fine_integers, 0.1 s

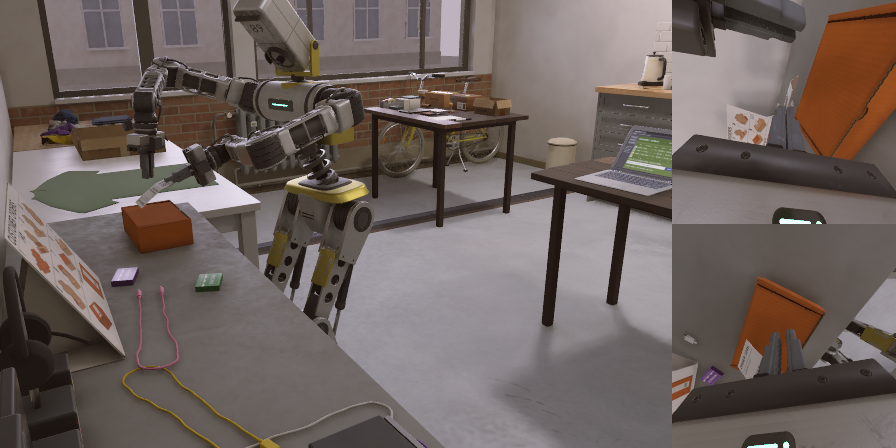R 463 -200 175, 7 -3 -100, -91 -40 -5, 9. L 448 -96 170, 92 -20 -34, -33 7 -94, 0. Base. Camera 1214 1416 563, -65 -70 -31, -73 69 -2
46258,-20002,17525,-26182,17064,-1176,908,44832,-9615,16983,-13196,16411,-11520,0,0,0,0

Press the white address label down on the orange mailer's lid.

48749,-18476,17527,-23422,20623,-779,954,44626,-12276,16393,-13015,16769,-11671,0,6,12,-2
